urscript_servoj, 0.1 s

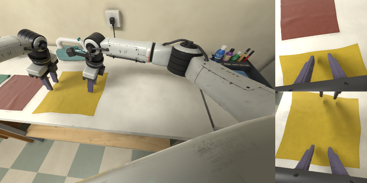R joints 80 3 -83 62 -98 69 -11, 566 100 37, 14 35 -93, 93 -37 0, 45. L joints 94 22 -111 51 -95 80 -81, 647 306 36, 13 32 -94, 93 -37 0, 45. Torso joints 365. Base. Head -17 52. Camera 141 -22 467, 58 -18 -79, -30 -95 0
servoj([1.3885, 0.0447, -1.4444, 1.0753, -1.7174, 1.2049, -0.1908]) # right
rq_move(165) # right
servoj([1.6345, 0.3844, -1.9353, 0.8981, -1.6604, 1.3910, -1.4056]) # left
rq_move(166) # left
set_torso([0.365])
set_base([0.000, 0.000, 0.0000])
set_head([-0.3049, 0.9117])

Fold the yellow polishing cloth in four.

servoj([1.3663, 0.0473, -1.4535, 1.0663, -1.7238, 1.1854, -0.2123]) # right
servoj([1.6109, 0.3805, -1.9401, 0.8933, -1.6682, 1.3720, -1.3909]) # left
set_base([0.000, 0.000, -0.0002])
set_head([-0.3075, 0.9114])
